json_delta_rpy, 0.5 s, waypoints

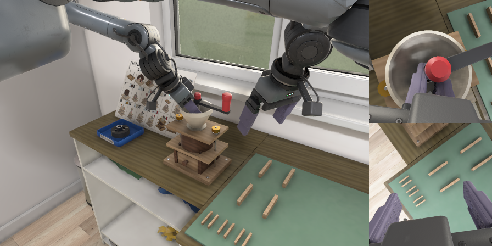R 248 -462 1075, 26 26 -93, 70 -71 0, 94. L 420 -255 989, 37 -43 -83, -77 -64 -2, 15. Base. Camera -299 -462 1366, 83 28 -49, 30 -95 -3

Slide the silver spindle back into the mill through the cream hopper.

{"right": {"position": {"x": -0.1, "y": -0.1, "z": 0.3}}, "left": {"position": {"x": 0.0, "y": 0.0, "z": -1.0}, "grip": 0.32}, "base": {"forward": 0.1, "left": 0.0, "turn_left": 0.0}}
